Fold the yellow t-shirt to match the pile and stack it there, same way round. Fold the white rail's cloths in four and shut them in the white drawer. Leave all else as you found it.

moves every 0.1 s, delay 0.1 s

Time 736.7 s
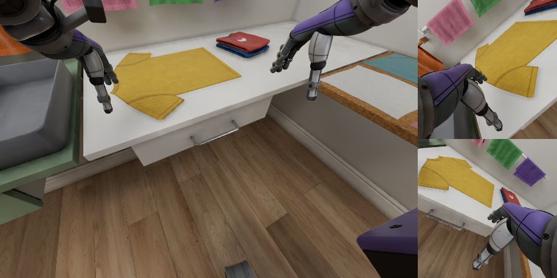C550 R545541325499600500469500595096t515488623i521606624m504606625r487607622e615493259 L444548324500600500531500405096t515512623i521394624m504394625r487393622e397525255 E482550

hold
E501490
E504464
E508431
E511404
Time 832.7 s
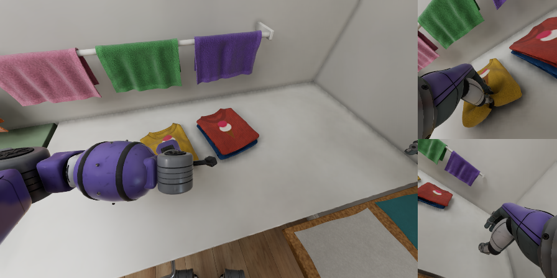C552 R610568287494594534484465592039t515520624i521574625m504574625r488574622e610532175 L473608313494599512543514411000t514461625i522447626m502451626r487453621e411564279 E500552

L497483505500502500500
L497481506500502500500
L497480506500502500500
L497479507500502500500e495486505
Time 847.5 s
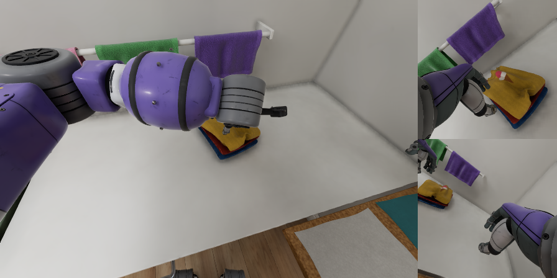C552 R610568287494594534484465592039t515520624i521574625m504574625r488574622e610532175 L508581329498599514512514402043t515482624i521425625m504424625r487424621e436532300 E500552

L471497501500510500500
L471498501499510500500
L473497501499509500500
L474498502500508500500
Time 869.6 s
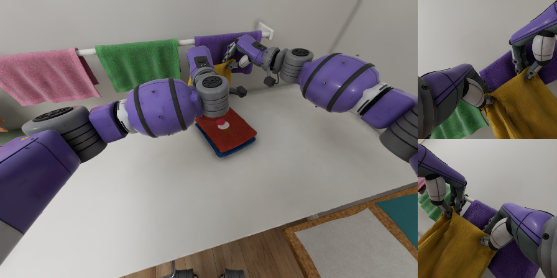C552 R515561384441564549451423541003t515532624i522550626m503549627r487548622e591546287 L493562371481565574516576437001t517464625i522448626m505448627r487452622e435555295 E500552

hold
hold
hold
hold
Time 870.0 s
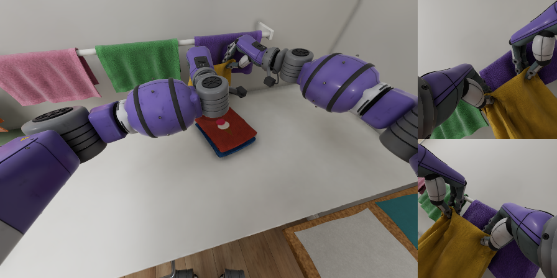C552 R515561384441564549451423541003t515532624i522550626m503549627r487548622e591546287 L493562371481565574516576437001t517464625i522448626m505448627r487452622e434555295 E500552

hold
hold
hold
R500505500 L498505500
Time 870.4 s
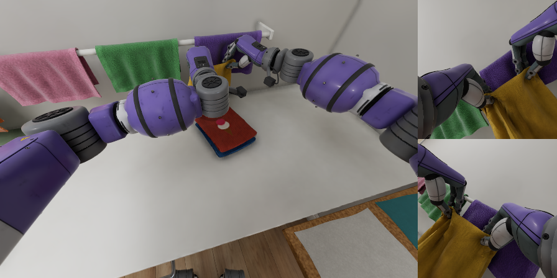C552 R515561384441564549451423541003t515532624i522550626m503549627r487548622e591546287 L493562371481565574516576437001t517464625i522448626m505448627r487452622e434555295 E500552

R500509500 L497509500e498501499
R500511500500500500500 L497511499
R500512499 L497511498
R500512498 L498512497
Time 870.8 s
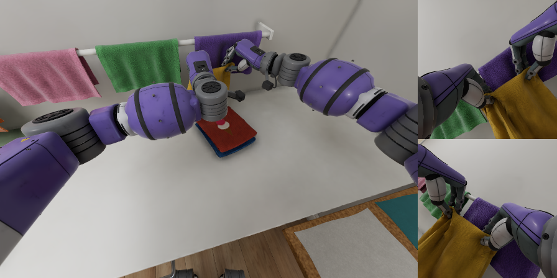C552 R514565383441564549451423541003t515532624i522550626m503549627r487548622e590549286 L492565370481565574516576437001t517464625i522448626m505448627r487452622e434557294 E500552

R501512497 L498512497
R502511497 L499512496
R503511496 L500511495
R505509493500500499500 L502510493499500500500
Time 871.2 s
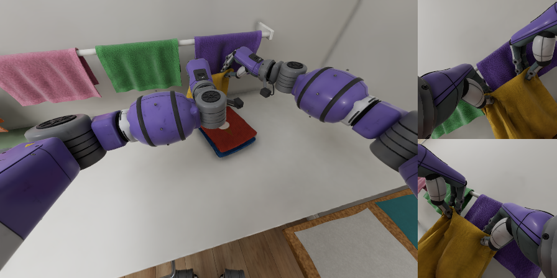C552 R514570381441564549451423541003t515532624i522550626m503549627r487548622e590552285 L492571368481565574517576437001t517464625i522448626m505448627r487452622e434559293 E500552

R507509491499500499500 L504509491
R509509488499500499500 L506509488499500500500
R511509486499500499500 L508509486498500500500e503503500
R512508486499500499500 L509509484
